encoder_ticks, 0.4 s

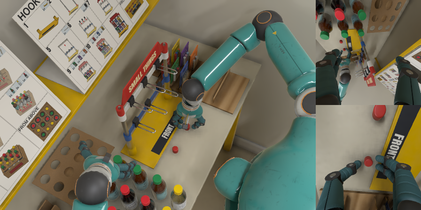R joints 76 68 -86 117 75 -66 53, 395 -228 28, 7 2 -100, 96 27 7, 33, tips 0 -25 145, 12 24 147, -12 24 147. L joints 88 72 -60 116 -84 57 67, 481 94 303, 36 -54 -76, 93 12 35, 126, tips 0 75 145, 12 -74 147, -12 -74 147. Torso joints 482. Base. Camera 118 352 1208, 30 -44 -85, -88 -48 -6
2915,2826,1066,3384,2899,1295,2651,33,0,-25,145,12,24,147,-12,24,147,3046,2872,1364,3370,1088,2694,2811,126,0,75,145,12,-74,147,-12,-74,147,482,0,0,2048

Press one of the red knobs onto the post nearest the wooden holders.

2910,2822,1064,3381,2892,1299,2652,27,0,-21,145,12,20,147,-12,20,147,3046,2872,1364,3369,1088,2693,2810,126,0,75,145,12,-74,147,-12,-74,147,482,0,0,2048
